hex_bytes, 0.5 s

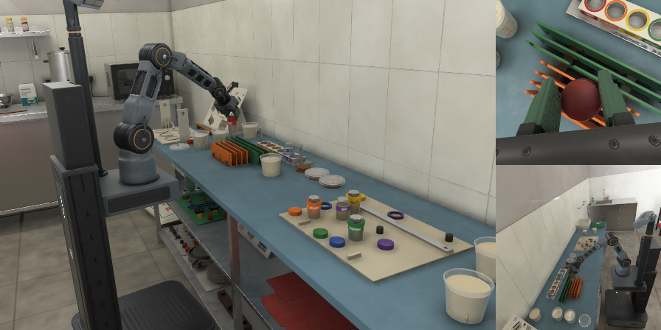R -88 365 1997, 32 73 61, 88 0 -47, 43. Base. Camera 1390, -1 30 95, 100 4 0

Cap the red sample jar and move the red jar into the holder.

8037E7804800800800A65AAF7D9687
